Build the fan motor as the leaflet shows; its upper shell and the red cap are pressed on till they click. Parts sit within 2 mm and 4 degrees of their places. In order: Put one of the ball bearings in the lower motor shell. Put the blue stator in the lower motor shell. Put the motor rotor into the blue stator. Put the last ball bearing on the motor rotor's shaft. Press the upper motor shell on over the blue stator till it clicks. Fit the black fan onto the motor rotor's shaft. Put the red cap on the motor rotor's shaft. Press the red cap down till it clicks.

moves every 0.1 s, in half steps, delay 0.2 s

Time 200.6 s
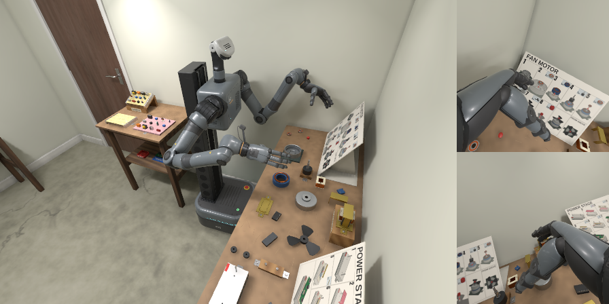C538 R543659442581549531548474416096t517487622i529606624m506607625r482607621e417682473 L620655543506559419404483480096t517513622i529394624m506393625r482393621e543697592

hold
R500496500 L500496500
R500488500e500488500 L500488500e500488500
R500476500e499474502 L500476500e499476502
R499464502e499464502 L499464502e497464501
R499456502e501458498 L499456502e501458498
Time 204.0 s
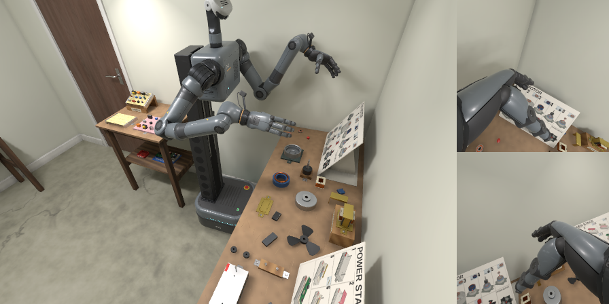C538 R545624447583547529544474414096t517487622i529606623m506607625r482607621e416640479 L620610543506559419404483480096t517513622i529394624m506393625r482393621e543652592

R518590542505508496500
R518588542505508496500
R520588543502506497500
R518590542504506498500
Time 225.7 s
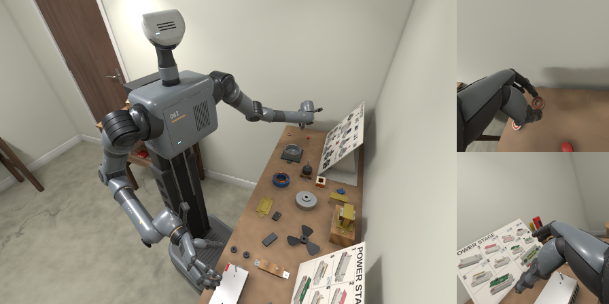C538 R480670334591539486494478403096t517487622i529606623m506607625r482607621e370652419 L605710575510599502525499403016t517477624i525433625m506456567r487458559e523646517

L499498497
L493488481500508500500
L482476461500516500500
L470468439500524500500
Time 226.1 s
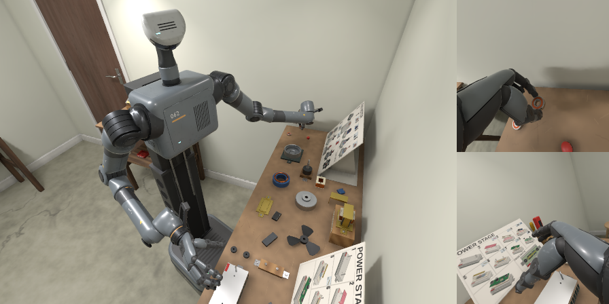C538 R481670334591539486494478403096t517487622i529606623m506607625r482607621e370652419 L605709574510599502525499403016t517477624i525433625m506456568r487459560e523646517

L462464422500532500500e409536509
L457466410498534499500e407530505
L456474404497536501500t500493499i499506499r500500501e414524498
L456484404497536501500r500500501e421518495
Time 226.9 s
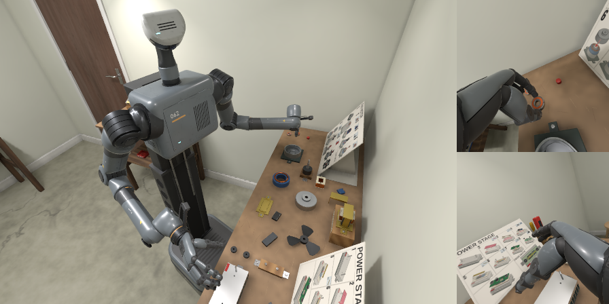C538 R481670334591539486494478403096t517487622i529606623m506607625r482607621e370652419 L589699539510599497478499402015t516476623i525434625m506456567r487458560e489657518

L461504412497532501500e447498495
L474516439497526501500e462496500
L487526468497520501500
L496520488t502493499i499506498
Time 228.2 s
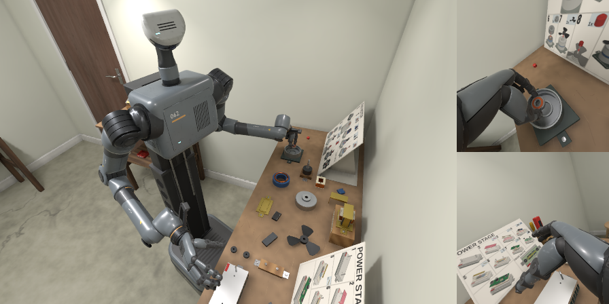C538 R481670334591539486494478403096t517487622i529606623m506607625r482607621e370652419 L579703517508599493449498414015t517477624i525434625m506456568r487459561e473657517

L501534498e500502496
L501520498
L500506500
hold
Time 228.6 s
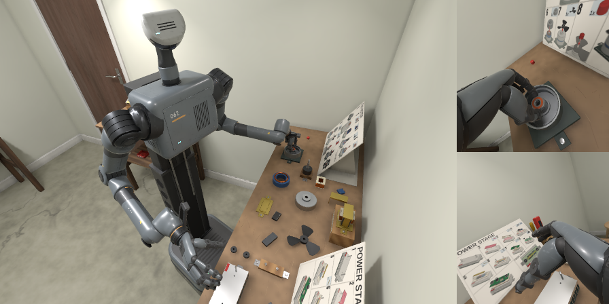C538 R481670334591539486494478403096t517487622i529606623m506607625r482607621e370652419 L579711518509599493449498414015t517477624i525434625m506456568r487459561e473657518

hold
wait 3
L499502497
L498506499
L500508500
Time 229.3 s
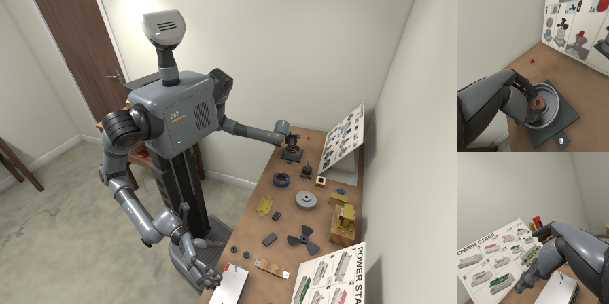C538 R481670334591539486494478403096t517487622i529606623m506607625r482607621e370652419 L579711518509599493449498414015t517477624i525434625m506456568r487459561e473657518

L500506500
hold
hold
L500500500
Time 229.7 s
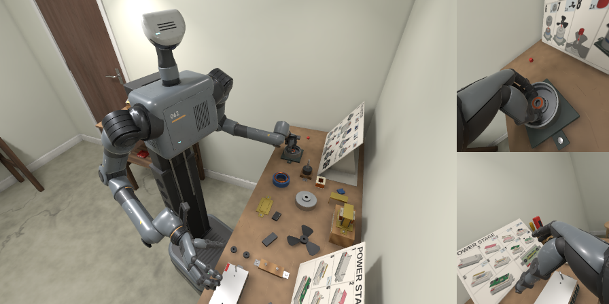C538 R481670334591539486494478403096t517487622i529606623m506607625r482607621e370652419 L579713518509599493449498414015t517477624i525434625m506456568r487459561e473657518

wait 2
Lt501496499i500504499
Lt500499500i500501500
Lt500501500i500499500
Lt500501500i500499500
Lt500502500i500498500
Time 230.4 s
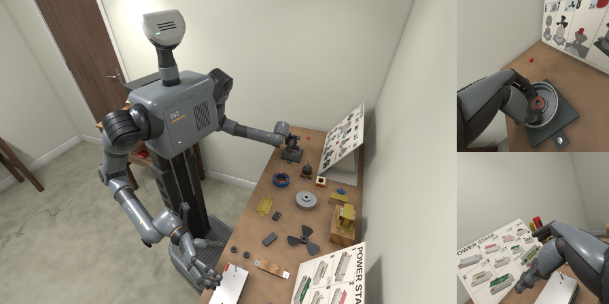C538 R481670334591539486494478403096t517487622i529606623m506607625r482607621e370652419 L579713518509599493449498414016t517477624i525433626m506456568r487459561e473657518

Lt500503500i500498500
Li500498500
Lt500499500i500498500m500500503r500501503
Lm500500505r500501504
L500494500500494500500m500500505r500501504
L501486498502488501500r500500503
L502482497503488502500m500500502r500500502
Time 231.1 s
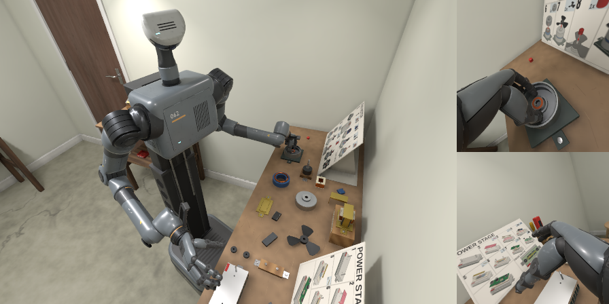C538 R481670334591539486494478403096t517487622i529606623m506607625r482607621e370652419 L579713518509599493449498414020t516479624i526429626m506456571r487460563e473657518

L501484498503488502500t500499500
Li500501499r500500501
L498498499
L498500499
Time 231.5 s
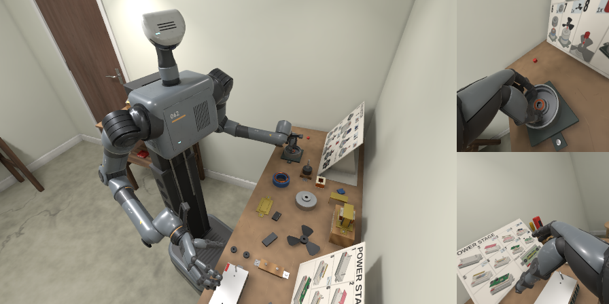C538 R481670334591539486494478403096t517487622i529606623m506607625r482607621e370652419 L579710517509599495457499410019t517478624i526429626m506456574r487460566e475658515

Lt500493500i499506500
Lt500488499i499511500
Lt500488499i499511500
Lt501494498i500505498
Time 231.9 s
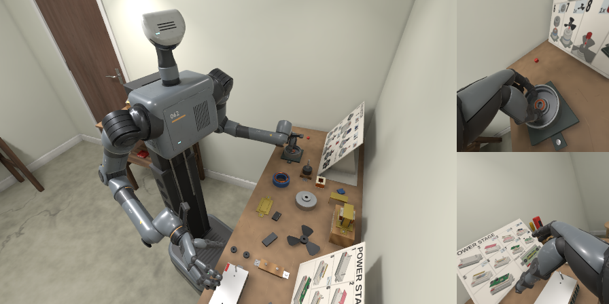C538 R481670334591539486494478403096t517487622i529606623m506607625r482607621e370652419 L579709517509599495458500409013t517474624i525433625m506456575r487460567e475658515

Lt502478492i498521491m500500498r500500498
Lt500499501i500502501m500500501r500500501
Li500497503m500500501r500500501
Lt500504502i500496502m500500501r500500501
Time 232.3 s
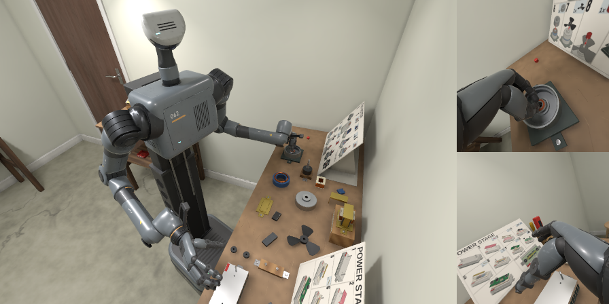C538 R481670334591539486494478403096t517487622i529606623m506607625r482607621e370652419 L579709517509599495458500409000t517459621i524448621m506456574r487460566e475658515

Lt500502501i500498501
hold
L500504500
L500510500
L500516500
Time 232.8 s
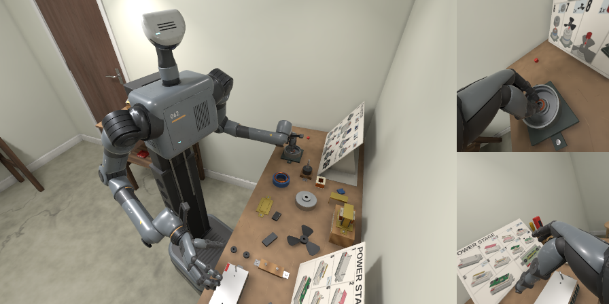C538 R481670334591539486494478403096t517487622i529606623m506607625r482607621e370652419 L579710517509599495458500409000t517464624i524443625m506456575r487460567e475658515

L500518500
L500524500
L500532500
L501536498i500500499e505500503
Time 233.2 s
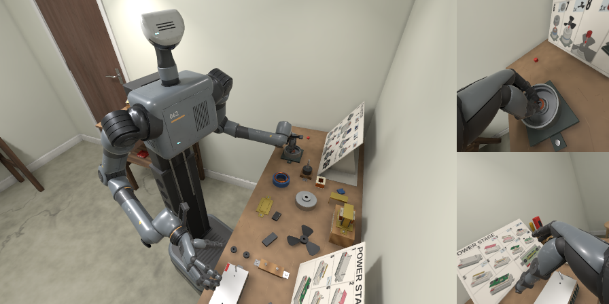C538 R480670334591539486494478403096t517487622i529606623m506607625r482607621e370652419 L579711517510599496458500409000t516464624i524443625m506456575r487460567e475658515

L499538497e505496510
L500542500t501500500e506498509
hold
L501542503i500501500
